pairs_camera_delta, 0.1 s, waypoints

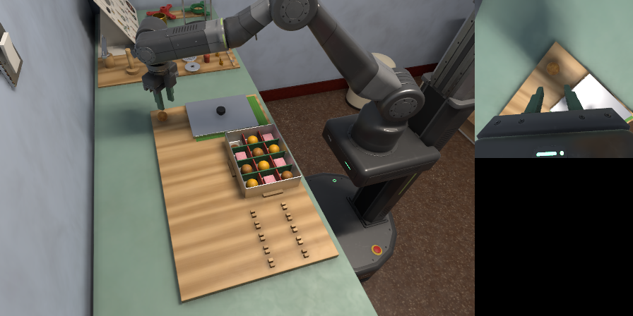R -230 -181 969, -3 64 76, 48 -66 58, 41. Base. Camera 749, 3 -64 -77

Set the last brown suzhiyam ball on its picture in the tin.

position x=-27 y=+0 z=+20 rotation rx=+0.1 ry=-0.3 rz=+0.2 | base forward=+0 left=+0 turn_left=+0.0
